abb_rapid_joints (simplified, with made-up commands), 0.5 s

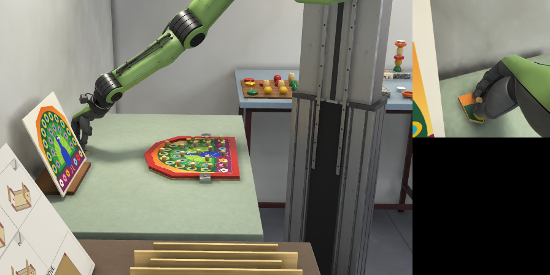R joints 12 37 38 -45 101, 375 -624 807, 22 -1 -97, -23 -97 -4, 9, tips 15 35 125, 24 59 126, 7 59 126, -10 41 65. Torso joints 876. Base. Camera 1449 603 1404, -77 -54 -34, -58 82 1
MoveAbsJ [11.7,36.7,37.8,-44.8,101.4], v10, fine, tool0;
g_MoveTo 9.0;
Set_thumb [15.4,35.2,124.9];
Set_index [23.8,59.2,125.6];
Set_middle [6.5,59.2,125.5];
Set_ring [-10.5,40.5,65.4];
Set_torso [875.8];
Set_base [0.0,0.0,0.0];

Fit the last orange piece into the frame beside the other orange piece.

MoveAbsJ [11.6,36.8,38.0,-45.0,101.5], v10, fine, tool0;
g_MoveTo 0.0;
Set_thumb [15.3,44.7,122.0];
Set_index [23.2,54.6,124.6];
Set_middle [6.1,54.5,124.2];
Set_ring [-10.5,40.5,63.0];
